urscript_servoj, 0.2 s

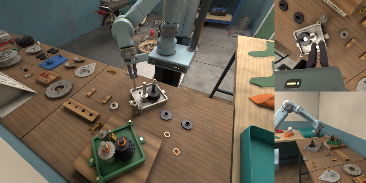R joints -25 36 -43 99 46 65 67, 632 31 175, 33 36 -87, 72 -69 -2, 9. Torso joints 523. Base. Camera 1006 273 538, -60 -35 -72, -48 88 -3
servoj([-0.4353, 0.6243, -0.7553, 1.7255, 0.8049, 1.1326, 1.1759])
rq_move(225)
set_torso([0.523])
set_base([0.000, 0.000, 0.0000])

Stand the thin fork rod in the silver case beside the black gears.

servoj([-0.4296, 0.5488, -0.6970, 1.8453, 0.7782, 1.1226, 1.0029])
rq_move(254)
